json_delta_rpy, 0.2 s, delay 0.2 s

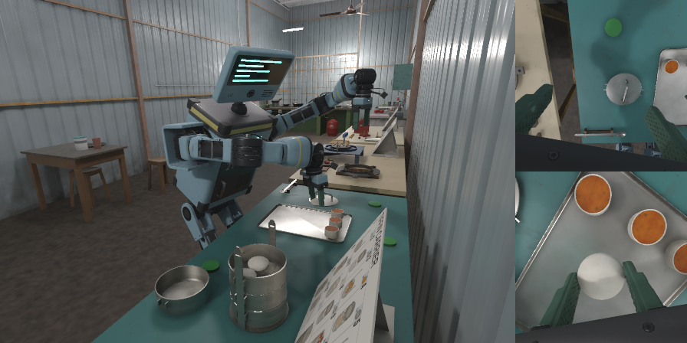R 467 61 94, 7 12 -99, 89 -46 1, 52. L 499 390 365, -1 0 -100, 0 -100 0, 110. Base. Camera 986 -897 534, -63 72 -28, 76 65 -3

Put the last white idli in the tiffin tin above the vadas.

{"right": {"position": {"x": 12.7, "y": -41.7, "z": 15.9}, "rotation": {"roll": -0.4, "pitch": -0.1, "yaw": -4.4}, "grip": 0.45}}
